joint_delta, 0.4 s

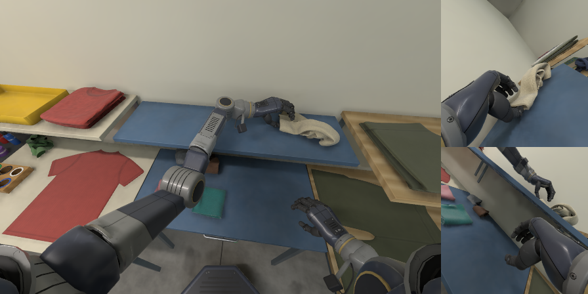R joints 20 -34 33 123 -98 72 102, 305 -265 1003, 47 18 -87, 80 32 50, 40, tips 15 19 124, 21 74 125, 4 74 125, -12 75 122, -28 77 109. L joints -25 65 6 30 76 -65 -82, 596 -245 1173, 5 -74 -67, -5 67 -74, 35, tips 15 -22 124, 21 -72 125, 4 -72 125, -13 -72 122, -28 -75 110. Torso joints 708. Base. Head 0 48. Camera 112 -1 1567, 67 0 -75, 0 -100 0

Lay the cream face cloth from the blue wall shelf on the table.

Rt500500500i500500500m500500500r500500500l500500500 L487511501480500516493499t500500500i500500500m500500500l500500500 B500500500 E500501
